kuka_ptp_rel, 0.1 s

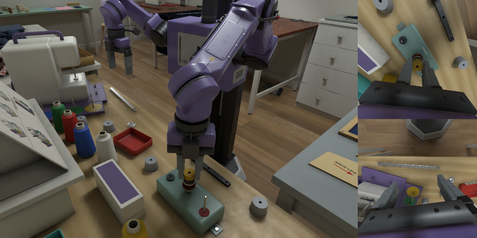R joints 152 51 49 126 -25 -98 87, 379 -190 163, 0 0 -100, 0 100 0, 94. L joints 134 10 -3 66 17 -80 51, 613 343 108, 0 0 -100, -59 81 0, 27. Torso joints 563. Base. Camera 932 574 498, -65 -54 -53, -64 77 1

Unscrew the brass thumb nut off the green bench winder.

L: PTP_REL {A1 -0.28, A2 -1.69, A3 -2.27, A4 -0.09, A5 3.07, A6 -0.05, A7 10.96}
L: GRIP(14.6)
